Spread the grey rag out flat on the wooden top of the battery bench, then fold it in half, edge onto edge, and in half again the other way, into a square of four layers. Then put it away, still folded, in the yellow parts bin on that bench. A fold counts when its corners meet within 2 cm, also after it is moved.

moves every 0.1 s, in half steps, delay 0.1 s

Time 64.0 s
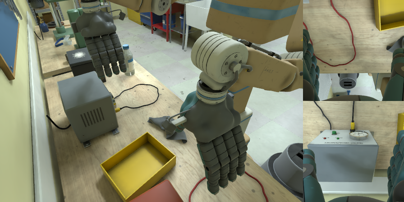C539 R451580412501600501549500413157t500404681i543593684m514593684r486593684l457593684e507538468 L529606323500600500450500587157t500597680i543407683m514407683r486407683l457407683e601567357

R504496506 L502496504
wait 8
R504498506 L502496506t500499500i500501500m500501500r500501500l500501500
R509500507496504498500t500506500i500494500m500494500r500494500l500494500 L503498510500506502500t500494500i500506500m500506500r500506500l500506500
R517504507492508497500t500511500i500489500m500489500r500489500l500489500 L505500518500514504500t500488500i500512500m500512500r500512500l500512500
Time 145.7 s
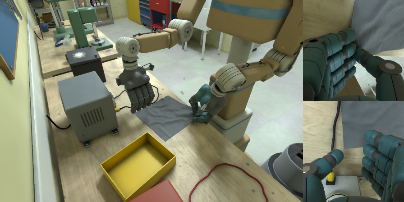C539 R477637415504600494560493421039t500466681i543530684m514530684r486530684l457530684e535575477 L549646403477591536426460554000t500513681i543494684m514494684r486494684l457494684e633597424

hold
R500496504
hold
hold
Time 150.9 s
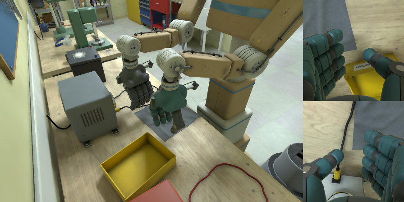C539 R476636418501600500564499423038t500466681i543530684m514530684r486530684l457530684e536576476 L513633375500600501542501409037t500533681i543470683m514470683r486470683l457470683e590584402

R536496521474540478500t500503500 L523500532525464510500t500499500
R544496527468550472500t500505498i500497499m500497499r500497499l500497499 L529504542533452514500t500497499i500501500m500501500r500501500l500501500
R548498530464554469500t500501500i500499500m500499500r500499500l500499500 L532506546537448515500t500501500i500501500m500501500r500501500l500501500
R550498528464554469500 L532506546539448515500
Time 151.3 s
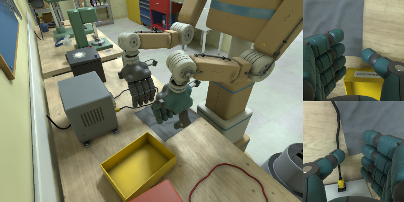C539 R483636421512597481540478411033t500470680i543528683m514528683r486528683l457528683e539583486 L516634381491598516563519424032t500530680i543472683m514472683r486472683l457472683e598588401

R550498528462554469500 L530506546539448515500
R550500526461554467500 L530506546539448515500
R550502526463554467500 L530508546539450515500
R550502524466552471500 L528512546535456513500
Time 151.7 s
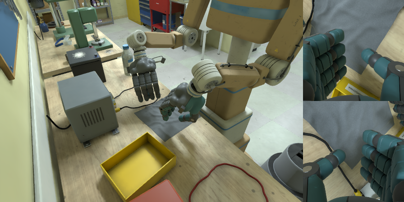C539 R493636426518584449495449414032t500470680i543527683m514527683r486527683l457527683e549592506 L522635391470588535582543462032t500530680i543472683m514472683r486472683l457472683e616595403

R547514516472540478500 L523522540525468510500
R541528509481526485500 L517534535515482507500
R528536500489512491500 L508536523506492504500
R516534497 L503530512
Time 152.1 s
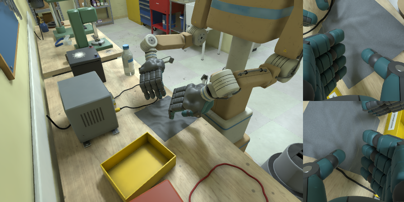C539 R503638430512570429462438432032t500470680i543527683m514527683r486527683l457527683e566597518 L526640400453578542584554493032t500530680i543473683m514473683r486473683l457473683e629598412

R506522498500500500500 L502518504
R504510500 L502508502
R504502502
L504498502
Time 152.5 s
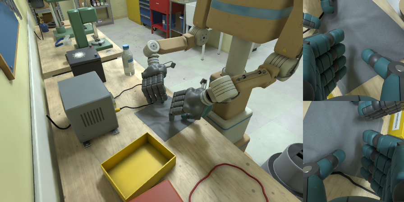C539 R505644429512568428460437434032t500470680i543527683m514527683r486527683l457527683e568597518 L526645401453577542584554494032t500530680i543473683m514473683r486473683l457473683e630598414

hold
hold
R502504500 L502502500
R502510500 L502506500
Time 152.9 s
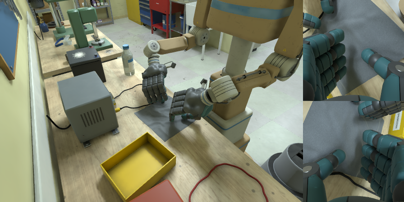C539 R505644429512568428460437434032t500470680i543527683m514527683r486527683l457527683e568597518 L527645401453577542584554494032t500530680i543473683m514473683r486473683l457473683e630598415

R502510502 L502508500
R502508502 L502506502
R502506502
L500504500t500502501
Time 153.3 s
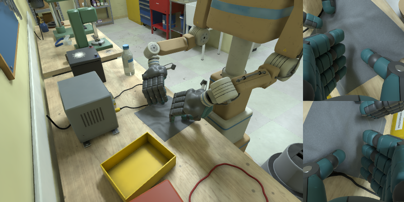C539 R505647429512568428460437433032t500470680i543527683m514527683r486527683l457527683e568597518 L527647401453577542584554494030t500529679i543473683m514473683r486473683l457473683e630598414

Rt500499500 Lt500503502
Lt500504502
Rt500498500 Lt500505502
hold
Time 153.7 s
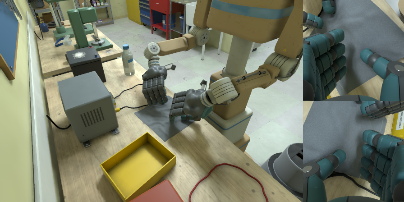C539 R505647429512568428460437433031t500471680i543527683m514527683r486527683l457527683e568597518 L527647401453578542584554494030t500528680i543473683m514473683r486473683l457473683e630598414

L502504502t500506502
R502500500t500497501 L504504502
R506500502 L508504503t500507502
R519502507 L518504505t500508502
R531502512 L529504508
R541502515t500496501 L533504510t500509502
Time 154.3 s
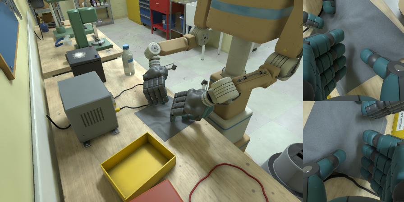C539 R507647430512568428460437434030t500472680i543527683m514527683r486527683l457527683e570598518 L528647401452577542584555494029t500528680i543473683m514473683r486473683l457473683e631598415

R545500517t500495501 L533504508t500510503
R545502517 L531506508
R543502515t500494502 L531506506t500510503
R537502513 L529506506
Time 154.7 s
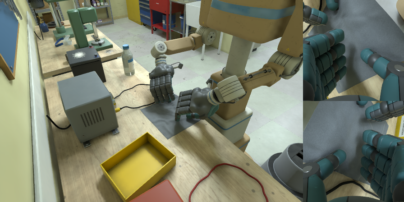C539 R515647433512568428460437434030t500471680i543527683m514527683r486527683l457527683e579598519 L534647403452577542583555494030t500528680i543473683m514473683r486473683l457473683e636598418

R531502512 L525506506t500511502
Rt500494502
Rt500493502 L510508503t500511502
Lt500511502
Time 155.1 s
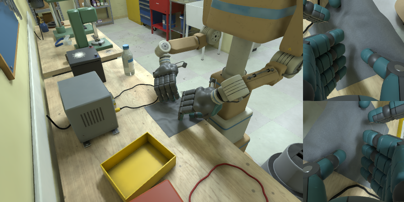C539 R520647434512568428460437434031t500471680i543527683m514527683r486527683l457527683e585598519 L537646403452577542583555494031t500529680i543473683m514473683r486473683l457473683e639598419

Lt500512502
hold
R506504504t500490501i500502500m500502500r500502500l500502500 Lt500515502i500498500m500498500r500498500l500498500
R508502505t500483501i500508500m500508500r500508500l500508500 L510506503t500522501i500492500m500492500r500492500l500492500
R511500507t500479500i500510500m500510500r500510500l500510500 L512504505t500526501i500490500m500490500r500490500l500490500
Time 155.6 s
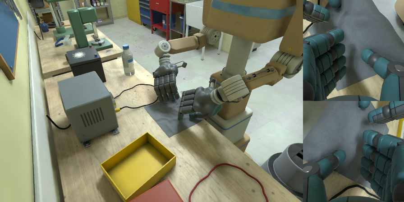C539 R520647434512568428460437434032t500470680i543528684m514528684r486528684l457528684e585598519 L536646403452577542583555494032t500530680i543472683m514472683r486472683l457472683e639598419

R511496507t500478500 L514500505t500526500
R511490509t500479500 L516492503t500525500i500496500m500496500r500496500l500496500
R511480519t500481501 L528482498498502500500t500522500
R513472533500496504500 L541474491496502504500
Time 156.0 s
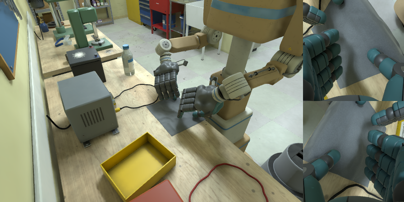C539 R521645435512568428460437434055t500457680i543537684m514537684r486537684l457537684e586598519 L538644404452577542583555494057t500545680i543463683m514463683r486463683l457463683e640598420

R522478550498488520500t500491500 L561480489489506515500t500511500
R533488564494480533500t500506500 L575490488482512527500t500493500
R539500569493476539500t500511500 L585500487477514534500t500486500
R537506565493476541500t500512500 L581506488477512534500t500484500
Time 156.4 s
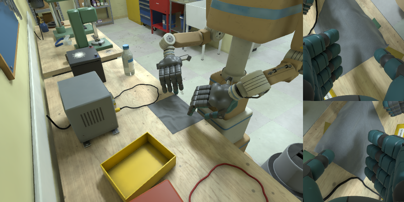C539 R526641447508568427478430432063t500449681i543537684m514537684r486537684l457537684e594596527 L551641401444574537575565483066t500555680i543463683m514463683r486463683l457463683e654596422

R526520546496482530500t500509500 L558520492484508523500
R514532525497490516500 L532534494491504513500
R503542510 L512544497494502504500
R500544502 L504544500
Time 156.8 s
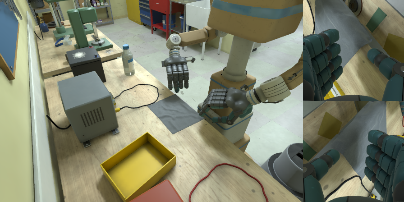C539 R531647455504567426500426433054t500458681i543537684m514537684r486537684l457537684e603593536 L562647399435569533563573472054t500542680i543463683m514463683r486463683l457463683e672591424

R500538500 L502538502500500500500
R504526502 L504530502
R504512504 L504516502
hold
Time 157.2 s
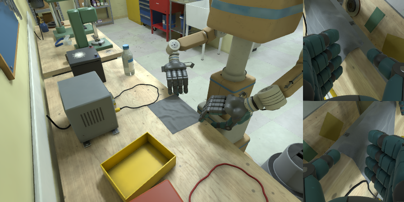C539 R531654455504567426499426433053t500459681i543537684m514537684r486537684l457537684e602593536 L562655399435569533563573472053t500541680i543463683m514463683r486463683l457463683e671591424

hold
hold
hold
hold
hold
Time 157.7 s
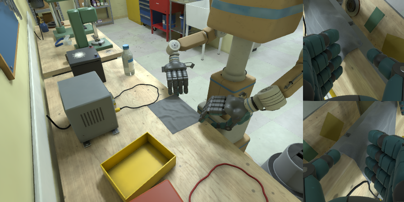C539 R531655455504567426499426433053t500459681i543537684m514537684r486537684l457537684e602593536 L562655399435569533563573472053t500541680i543463683m514463683r486463683l457463683e671591424

R500498500
R500498500
hold
hold
R502470500 L500470502
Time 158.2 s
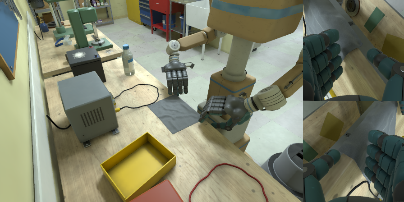C539 R531655455504567426499426433053t500459681i543537684m514537684r486537684l457537684e602593536 L562655399435569533563573472053t500541680i543463683m514463683r486463683l457463683e671591424

R500442500 L498442502
R493428492 L488426501
R482432479 L472430500
R456454449 L434450501
